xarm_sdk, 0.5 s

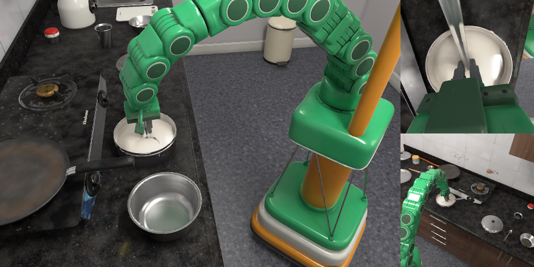R 471 591 61, 20 -17 -97, -62 -78 1, 16. Camera -126 1096 750, 44 -58 -68, -80 -60 0
arm.set_servo_cartesian([470.6, 590.5, 61.2, 179.7, -15.1, -38.6])
arm.set_gripper_position(140)

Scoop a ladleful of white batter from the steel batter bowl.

arm.set_servo_cartesian([472.2, 588.7, 84.7, 179.4, -14.0, -38.5])
arm.set_gripper_position(0)
